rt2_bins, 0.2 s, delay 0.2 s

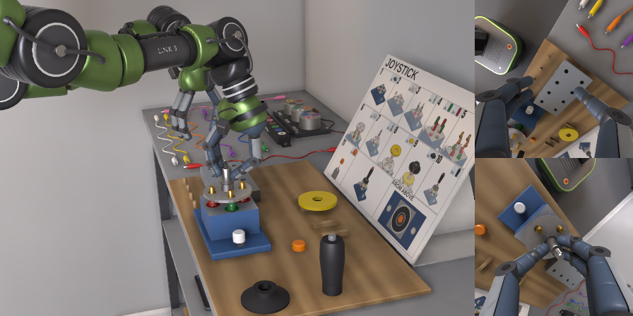R 605 130 139, -25 17 -95, -79 54 30, 11, tips 0 -15 145, 12 13 146, -12 12 146. L 595 371 141, -6 -3 -100, 86 50 -7, 63, tips 0 41 145, 12 -39 147, -12 -40 147. Base. Camera 395 -941 601, 19 91 -37, 97 -23 -6

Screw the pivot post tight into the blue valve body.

0 127 128 128 128 127 44 255 128 128 129 128 128 128 128 128 128 128 128 128 128 128 128 126 128 128 128 128 128 128 128 128 128 128 128 128
